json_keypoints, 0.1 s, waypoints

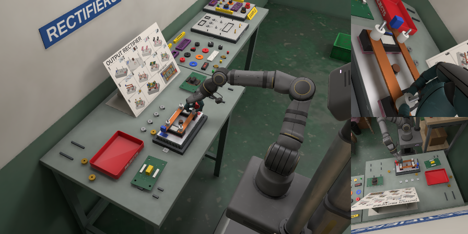R 478 -117 80, 0 0 -100, 87 50 0, 6, tips 15 25 90, 15 50 92, 5 37 56. Base. Camera 65 777 1032, 35 -62 -71, -87 -49 0
{"arm": {"points": [477.6, -116.7, 200.2, 466.4, -123.3, 80.2, 489.2, -110.1, 80.2], "thumb": [14.6, 24.7, 90.4], "index": [15.2, 50.4, 92.1], "middle": [5.4, 36.8, 55.7]}, "base": [0.0, 0.0, 0.000]}

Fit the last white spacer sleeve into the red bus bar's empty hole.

{"arm": {"points": [477.8, -116.7, 200.7, 465.6, -123.8, 80.7, 489.6, -110.0, 80.7], "thumb": [14.6, 23.2, 90.4], "index": [15.2, 51.9, 92.1], "middle": [5.4, 36.7, 55.8]}, "base": [-0.2, 0.0, 0.000]}
